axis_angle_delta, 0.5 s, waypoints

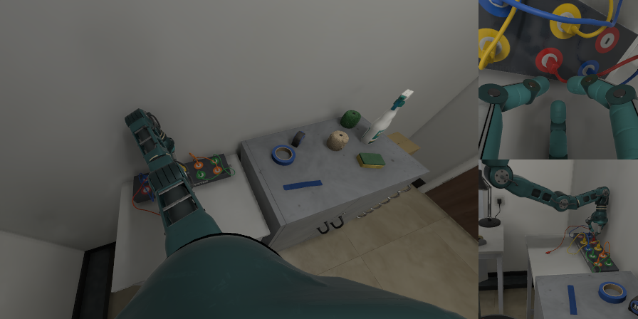R 619 221 125, 2 35 -93, 2 93 35, 24, tips 0 -20 153, 17 10 153, -18 10 153. Base. Camera 103 -17 736, 59 -14 -79, -23 -97 0

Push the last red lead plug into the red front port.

position: 0.0 0.0 1.5; gripper: 2.4; index: 0.0 0.0 0.0; middle: 0.0 0.0 0.0
